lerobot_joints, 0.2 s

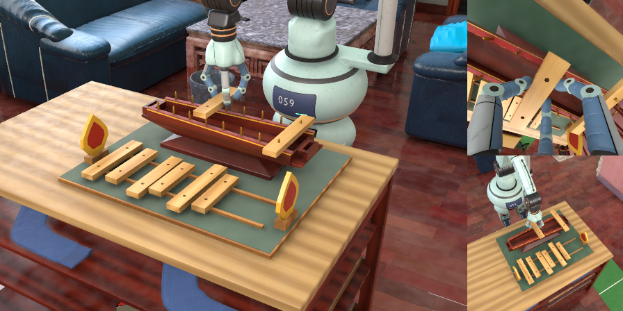R joints 0 21 103 2 52 -92, 462 5 158, -5 3 -100, -1 100 3, 37, tips 0 -32 146, 19 14 145, -19 14 145. Torso joints 289. Base. Camera 1544 682 711, -75 -45 -49, -52 85 1
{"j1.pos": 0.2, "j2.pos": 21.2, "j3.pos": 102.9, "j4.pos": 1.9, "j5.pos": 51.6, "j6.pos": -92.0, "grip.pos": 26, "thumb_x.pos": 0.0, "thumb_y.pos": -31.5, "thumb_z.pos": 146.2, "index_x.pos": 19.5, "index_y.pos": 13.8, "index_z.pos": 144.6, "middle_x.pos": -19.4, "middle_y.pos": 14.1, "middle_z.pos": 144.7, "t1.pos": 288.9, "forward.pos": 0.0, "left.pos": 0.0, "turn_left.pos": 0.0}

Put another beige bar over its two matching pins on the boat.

{"j1.pos": 1.3, "j2.pos": 21.1, "j3.pos": 104.8, "j4.pos": 1.6, "j5.pos": 50.2, "j6.pos": -93.0, "grip.pos": 15, "thumb_x.pos": 0.0, "thumb_y.pos": -21.3, "thumb_z.pos": 143.1, "index_x.pos": 18.2, "index_y.pos": 7.3, "index_z.pos": 142.8, "middle_x.pos": -18.4, "middle_y.pos": 7.1, "middle_z.pos": 142.7, "t1.pos": 288.9, "forward.pos": 0.0, "left.pos": 0.0, "turn_left.pos": 0.0}
